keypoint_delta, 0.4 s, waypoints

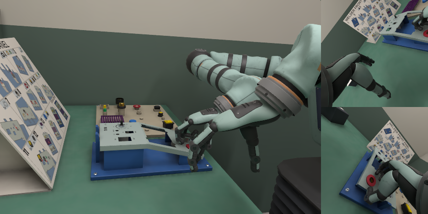R 90 263 533, -25 96 -7, -96 -26 -9, 26, tips 13 12 91, 14 64 92, 5 37 60. L 114 190 332, 0 100 0, 100 0 -2, 81, tips 13 10 103, 17 -88 105, 3 -88 105. Base. Camera 294, 2 29 96, 100 -7 0

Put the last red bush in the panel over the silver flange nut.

R501494500496498500505501501t501501500i500501500m500500503 L500500500t500501500i500500500m500500500
